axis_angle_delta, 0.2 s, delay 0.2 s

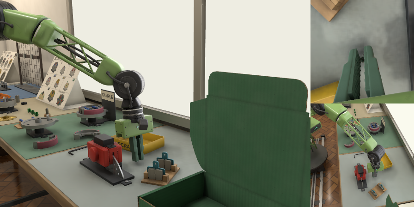R 1088 -5 6, 10 -10 -99, -68 -74 0, 9. Base. Camera 1286 -922 395, -15 97 -21, 99 15 -2

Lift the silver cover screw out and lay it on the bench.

position: -0.1 -0.1 -0.6; rotation: 0.49 -0.35 -0.80 0.1; gripper: 0.0
base: 0.0 0.0 0.0
